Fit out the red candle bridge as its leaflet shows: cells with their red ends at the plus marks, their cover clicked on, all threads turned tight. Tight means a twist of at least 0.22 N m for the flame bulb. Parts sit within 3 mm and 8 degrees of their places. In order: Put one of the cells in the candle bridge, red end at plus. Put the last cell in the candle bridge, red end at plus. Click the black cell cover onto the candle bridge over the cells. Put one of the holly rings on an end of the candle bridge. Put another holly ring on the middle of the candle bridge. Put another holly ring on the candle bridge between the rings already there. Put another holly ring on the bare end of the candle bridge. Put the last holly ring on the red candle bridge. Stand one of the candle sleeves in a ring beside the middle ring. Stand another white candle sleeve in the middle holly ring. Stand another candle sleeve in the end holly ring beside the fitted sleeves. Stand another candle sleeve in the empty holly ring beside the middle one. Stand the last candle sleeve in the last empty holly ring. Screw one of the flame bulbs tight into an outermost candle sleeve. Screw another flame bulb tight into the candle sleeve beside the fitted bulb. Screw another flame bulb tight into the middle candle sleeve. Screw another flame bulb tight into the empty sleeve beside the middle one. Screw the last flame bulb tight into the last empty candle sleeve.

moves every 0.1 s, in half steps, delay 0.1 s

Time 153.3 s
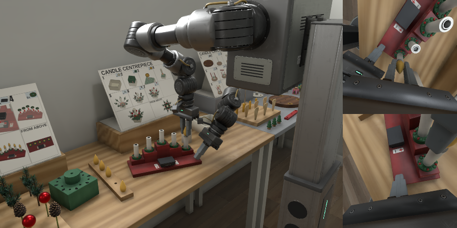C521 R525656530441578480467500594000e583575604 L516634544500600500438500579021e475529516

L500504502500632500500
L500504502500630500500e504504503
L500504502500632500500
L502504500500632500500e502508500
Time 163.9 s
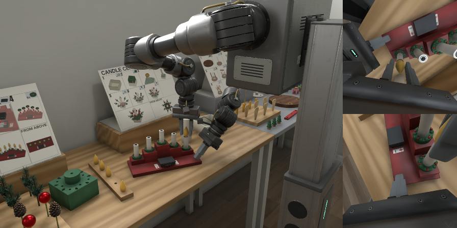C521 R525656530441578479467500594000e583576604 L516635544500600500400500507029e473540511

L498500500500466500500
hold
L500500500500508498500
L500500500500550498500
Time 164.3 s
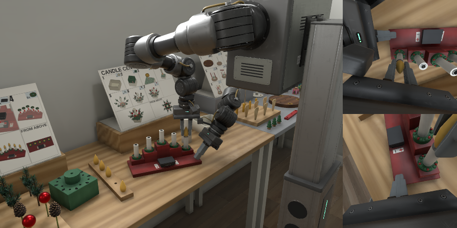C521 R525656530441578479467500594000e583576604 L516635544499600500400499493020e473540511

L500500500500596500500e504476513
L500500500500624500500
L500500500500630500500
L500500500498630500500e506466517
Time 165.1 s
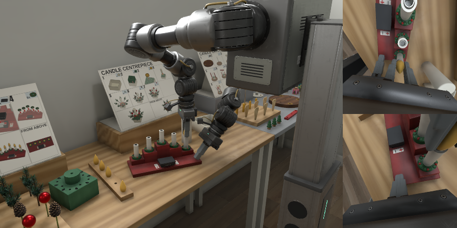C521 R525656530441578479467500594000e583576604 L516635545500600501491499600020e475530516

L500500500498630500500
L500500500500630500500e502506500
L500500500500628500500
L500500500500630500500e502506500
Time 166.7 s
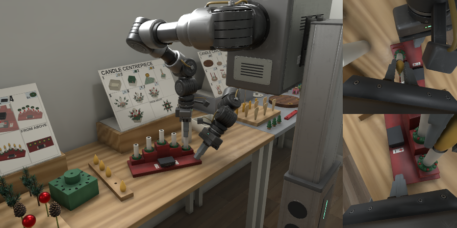C521 R525656530441578479467500594000e584576604 L516635544500600500484500401020e477526519

hold
L500500500502500500510
L500500500500500500509
L500500500500500500500
hold
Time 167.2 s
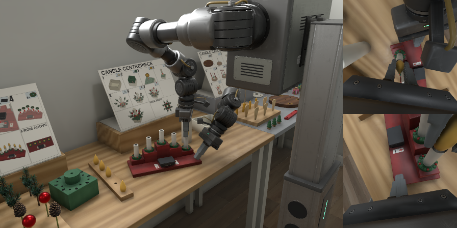C521 R525656530441578479467500594000e584576604 L516635544500600500484500401025e477526519

L498500500500492500500
L498500500500450500500
L498500500500404500500
L498502500502376500500
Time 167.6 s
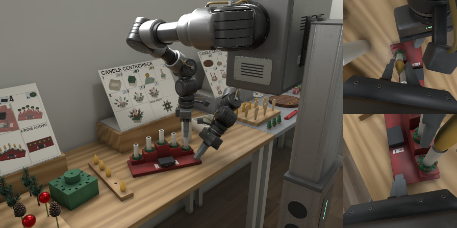C521 R525656530441578479467500594000e584576604 L516635544500600500505500400029e476528518

L498502500502370500500
L500500500500370500500
L500500500500370500500
L500502500500370500500
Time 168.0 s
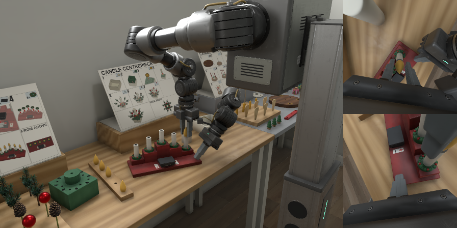C521 R525656530441578479467500594000e584576604 L516635544500600500581500441029e474535514

L498502500500370500500
L498500502500372500500
L500500500500370500500e499518492
L500500500500370500500e502500502
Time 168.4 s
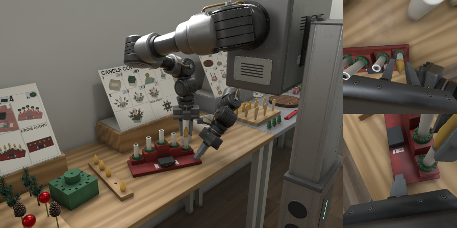C521 R525656530441578479467500594000e584576604 L516635544500600500599500516029e473540511

L500500500500370500500
L500500502500370500500e502498502
L500502500500372500500
L498500500500370500500e501494504
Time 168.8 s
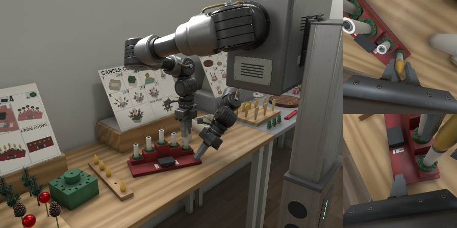C521 R525656530441578479467500594000e584576604 L516635545500600500539500592029e473541511

L500502498500370500500e500496502
L498498502500370500500e501488506
L500500500500370500500e502498502
L498500500500370500500e500500500
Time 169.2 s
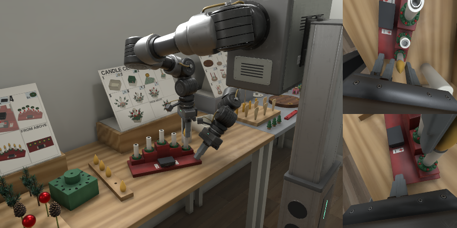C521 R525656530441578479467500594000e584576604 L516635545500600500452500587029e473540511

L500500500500370500500e498502498
L498500500500370500500e500506498
L500500500500380500471e500496502
L500502500500420500500
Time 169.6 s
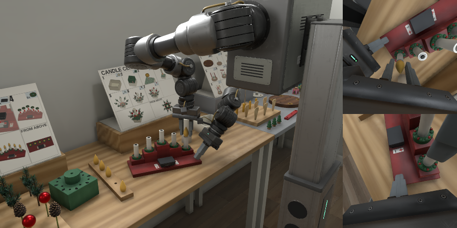C521 R525656530441578479467500594000e584576604 L516635544500600500402500517029e473540511

L500500500500466500500
hold
hold
hold
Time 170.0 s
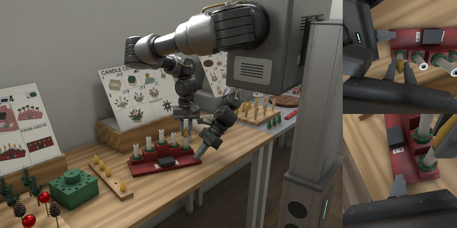C521 R525656530441578479467500594000e584576604 L516635544499600500400499492021e473540511

L500500500500508498500
L500500500500550498500
L500500500500596500500e502474512
L500500500500624500500
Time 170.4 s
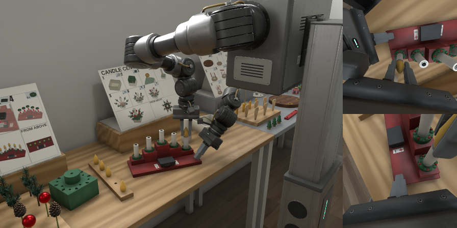C521 R525656530441578479467500594000e584576604 L516635544499600500403499524021e473538512

L500500500500630500500
L500500500498628500500e508470517
L500500500498630500500
L500500500500630500500e511464520
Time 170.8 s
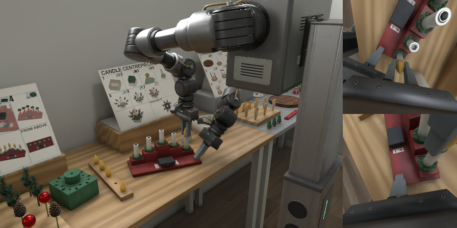C521 R525656530441578479467500594000e584576604 L516636544500600500459500591021e474532515

L500500500500628500500
L500500500498628500500e510480514
L500500500498630500500e505490507
L500500500500630500500e502496502
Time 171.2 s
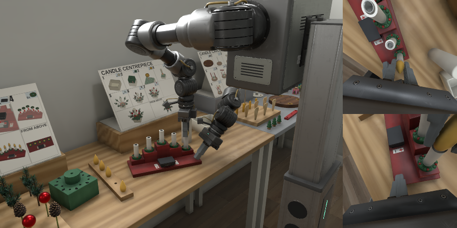C521 R525656530441578479467500594000e584576604 L516636545500600500535500594021e476528518

L500500500500630502500e502498502
L500500500500628502500e500502500
L500500500500630502500e502498502
L500500500500630500500e500500500
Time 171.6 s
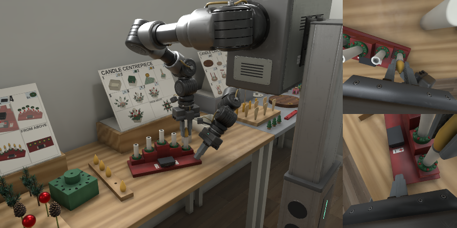C521 R525656530441578479467500594000e584576604 L516636545500600500598500520021e476528518

L500500500500630502500e502498502
L500500500500628502500e498504498
L500500500500630500500
L500500500500630500500e500500500
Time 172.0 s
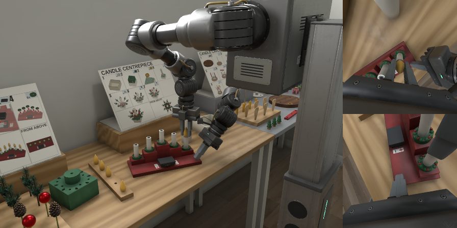C521 R525656530441578479467500594000e584576604 L516636545500600500577500436021e476527518

L500500500500630502500
L500500500500630500500e498504498
L500500500500624500500
L498500500500584500500
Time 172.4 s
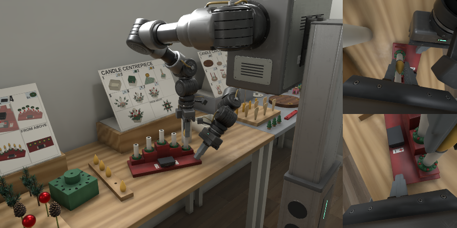C521 R525656530441578479467500594000e584576604 L516636545500600500510500401022e477527519

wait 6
L498500502
hold
hold
L498500502500502500510
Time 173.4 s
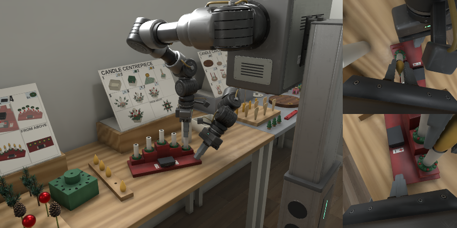C521 R525656530441578479467500594000e584576604 L516636544500600500485500401021e477526519

L498500502500502500509
hold
hold
L498490500
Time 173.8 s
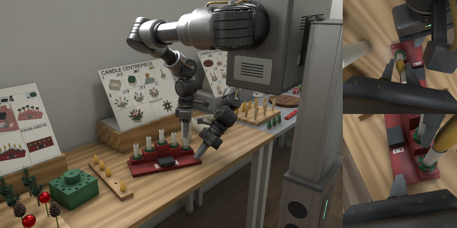C521 R525656530441578479467500594000e584576604 L516636545500600500485500401030e477526519

L498472500
L498448500500500500514
L496426497500498500500
L487424492500488500500
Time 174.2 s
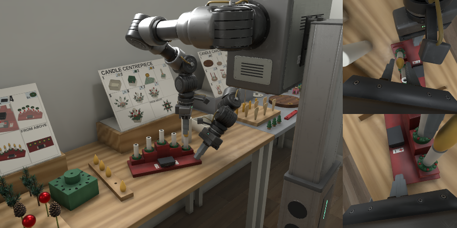C521 R525656530441578479467500594000e584576604 L516630545500600500484500401030e476522519

L472442486500476498500
L449464475500454498500
L424482463500434500500
L408494451498418500500
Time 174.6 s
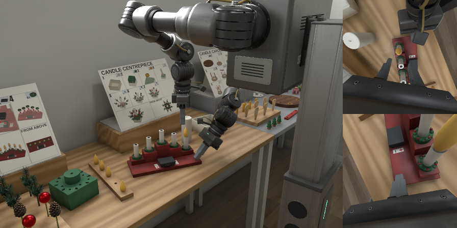C521 R525656530441578479467500594000e584576604 L509617541500600501507501400044e467512509

L403504446498412500500
L405510446500412500500
L407512446500414500500
L405512446500412500500
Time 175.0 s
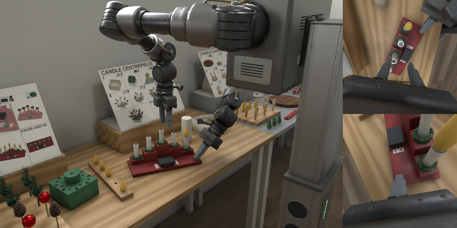C521 R525656530441578479467500594000e584576604 L490618531500600500562500422044e455514491

L407512446500414500500e462506410
L405512446500412500500e468506415
L405512444500412502500e474508411
L407514444500412502500e480514414
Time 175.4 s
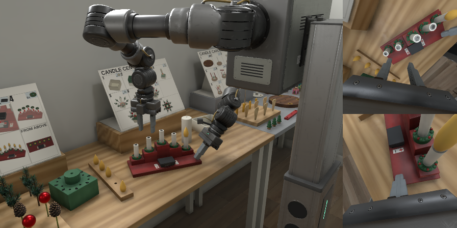C521 R525656530441578479467500594000e584576604 L471621520500600500596500472044e448516473

L409518443500414500500e485516423
L409526443500414500500e490520430
L409538441500414500500e493528434
L417552446500420500500
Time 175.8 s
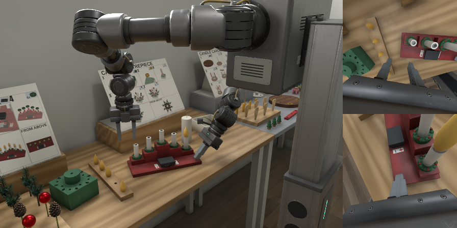C521 R525656530441578479467500594000e584575604 L452625509500600500595500532044e446520458

L426568453500430502500
L444574466500448502500
L467574479500470502500
L487554490500486500500
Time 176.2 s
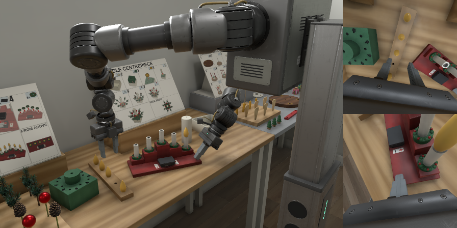C521 R525656530442578480467500594000e584576604 L440636500500600500574500568044e446527454

L496526499
L500506502502500502500
hold
hold
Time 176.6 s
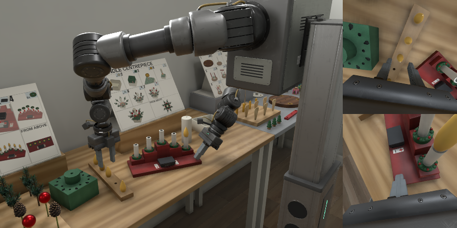C521 R525656530441578479467500594000e584576604 L438643499500600500569500572044e447532455

L500520500
L500538502
L502554500
L500554502
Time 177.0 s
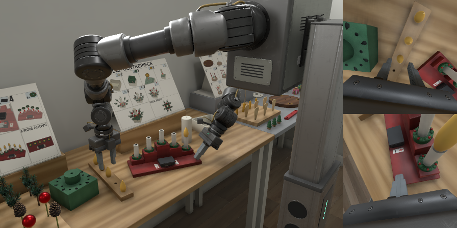C521 R525656530441578479467500594000e584576604 L438648499500600500569500572044e448537456

L500544500
L500526502
L500510500500500500500
hold
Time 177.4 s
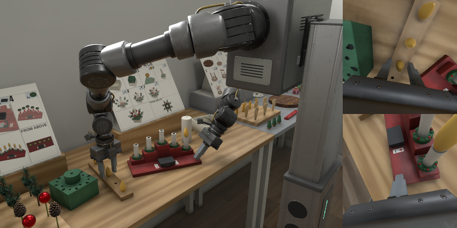C521 R525656530441578479467500594000e584576604 L438655499500600500569500572044e449541458

L498502500
L498502500500500500460
L498500502500500500460
L500500502500500500461
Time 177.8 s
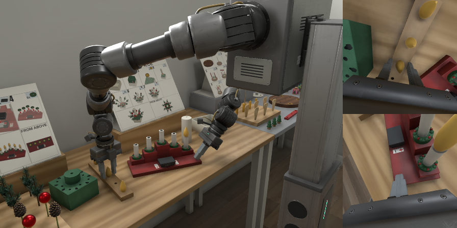C521 R525656530441578479467500594000e584576604 L438656499500600500569500572025e450541458

hold
L500500500
hold
hold
hold
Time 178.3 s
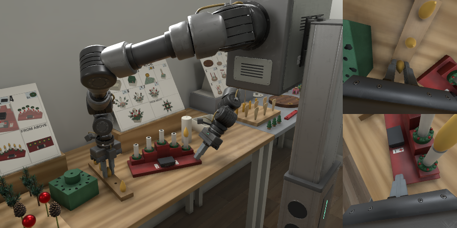C521 R525656530441578479467500594000e584576604 L438656499500600500569500572021e450541458

L498480500
L502458502500498500500
L515432510500482500500e488454486
L533422521500464500500e489454492
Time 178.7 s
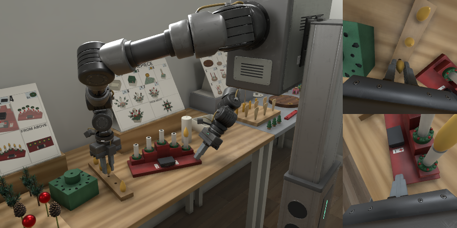C521 R525656530441578479467500594000e584576604 L439650500500600500568500573021e449539457

L553424536500442498500e492462497
L572434547500424498500
L582446552498414498500
L585452555498410500500
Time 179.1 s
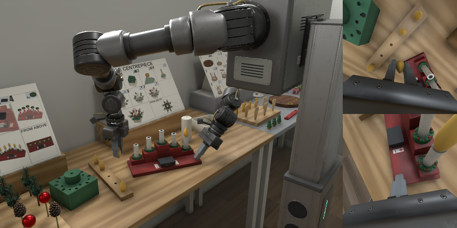C521 R525656530441578479467500594000e584576604 L452634508500600501523499597021e447531457

L583456554498408498500
L585456556500408498500e508496558
L583458556500408498500e511488568
L585458556500408500500e513470581
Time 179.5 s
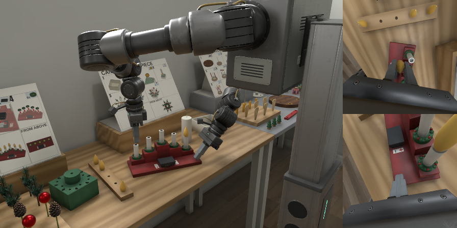C521 R525656530441578479467500594000e584576604 L469625519500600501462499592021e449530468

L585456555498406500500e519456594
L585456555498408498500e524460590
L581458554500408498500e530458589
L583462554500408498500e536458590
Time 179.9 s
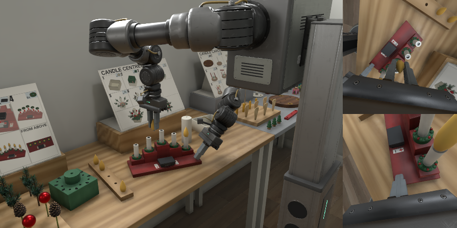C521 R525656530441578479467500594000e584576604 L487616530500600500414500551021e453522486

L578474549500412500500e540464587
L572488547500420500500e542486577
L552506534500442500500
L531518521500464498500
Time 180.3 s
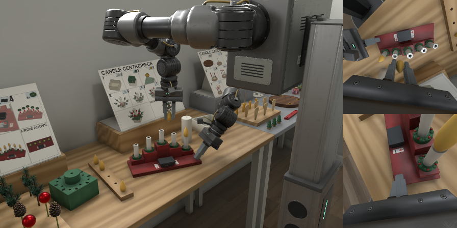C521 R525656530441578479467500594000e584576604 L500613538499600500400499504021e460518499

L511528510500484498500
L503530505500494498500
L502520500500498500500
hold
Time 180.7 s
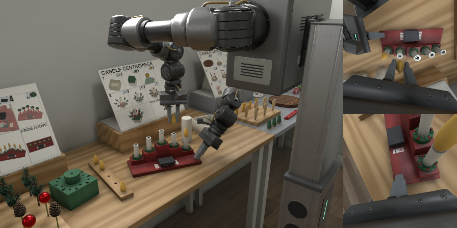C521 R525656530441578479467500594000e584576604 L503618540500600500400500493021e463523503

hold
hold
hold
L498522500
L498542500
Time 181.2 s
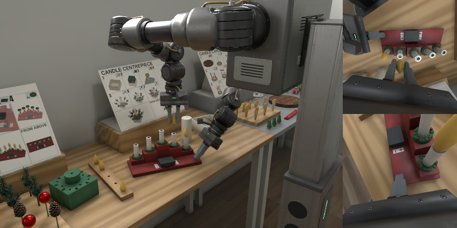C521 R525656530441578479467500594000e584576604 L503618540500600500400500493021e463523503

L498546500
L498534502
L500522502
L500514500
